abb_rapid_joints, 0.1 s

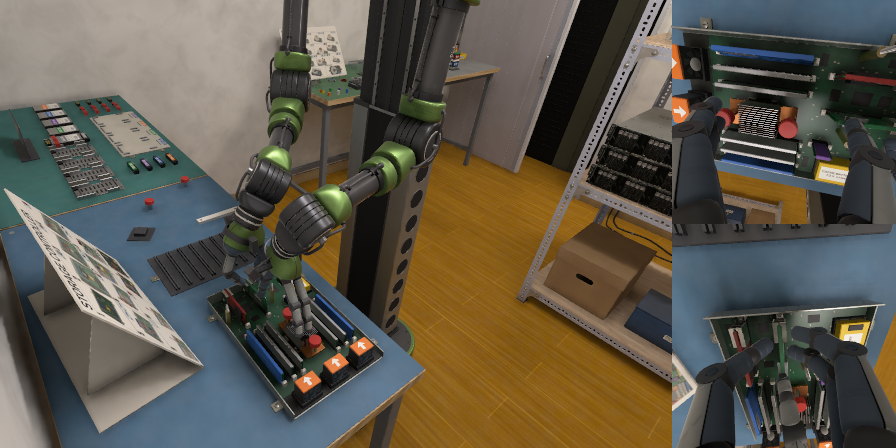R joints -42 14 69 -30 -59 -123, 479 82 64, -6 1 -100, -100 7 6, 17, tips 0 -21 144, 12 16 146, -12 10 146. L joints 5 2 85 32 -88 76, 494 216 74, 13 13 -98, -8 -99 -15, 126, tips 0 78 144, 12 -74 147, -12 -74 146. Torso joints 828. Base. Camera 872 680 702, -62 -55 -57, -70 71 7
T_ROB_R: MoveAbsJ [-41.9,13.6,68.7,-30.2,-58.7,-123.3], vmax, fine, tool0;
T_ROB_R: g_MoveTo 16.7;
T_ROB_R: Set_thumb [0.0,-20.7,144.4];
T_ROB_R: Set_index [11.5,16.0,145.6];
T_ROB_R: Set_middle [-11.5,10.3,145.5];
T_ROB_L: MoveAbsJ [5.1,2.1,85.4,32.2,-87.6,76.0], vmax, fine, tool0;
T_ROB_L: g_MoveTo 126.1;
T_ROB_L: Set_thumb [0.0,78.4,143.8];
T_ROB_L: Set_index [11.5,-74.1,146.5];
T_ROB_L: Set_middle [-11.5,-73.8,146.4];
Set_torso [827.6];
Set_base [0.0,0.0,0.0];

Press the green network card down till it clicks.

T_ROB_R: MoveAbsJ [-41.5,13.0,70.9,-29.5,-60.0,-124.8], vmax, fine, tool0;
T_ROB_R: g_MoveTo 20.7;
T_ROB_R: Set_thumb [0.0,-19.6,145.4];
T_ROB_R: Set_index [11.5,18.0,146.6];
T_ROB_R: Set_middle [-11.5,18.2,146.5];
T_ROB_L: MoveAbsJ [3.3,1.8,83.8,28.5,-85.0,76.8], vmax, fine, tool0;
T_ROB_L: g_MoveTo 118.2;
T_ROB_L: Set_thumb [0.0,69.3,147.8];
T_ROB_L: Set_index [11.5,-74.1,146.3];
T_ROB_L: Set_middle [-11.5,-73.7,146.4];
Set_torso [826.6];
Set_base [0.0,-0.1,0.0];
